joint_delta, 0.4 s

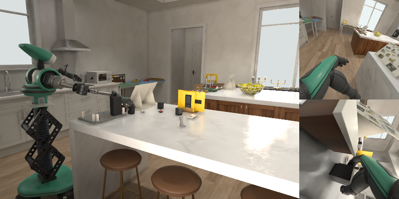R joints 69 50 -80 61 20 -46 16, 659 -517 55, 13 -76 -64, 99 17 0, 65, tips 15 6 125, 23 87 126, 7 86 126, -10 40 66, -21 39 60. L joints -21 77 37 129 76 -50 77, 465 269 286, 32 -69 -65, -91 -41 0, 96, tips 15 12 123, 21 -106 124, 4 -106 125, -13 -107 122, -28 -104 102. Torso joints 351. Base. Camera -506 -2115 519, 65 74 -19, 75 -66 0

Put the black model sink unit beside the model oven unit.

R500500500500500500500488t500506500i500495500m500491500r500500500l500500500
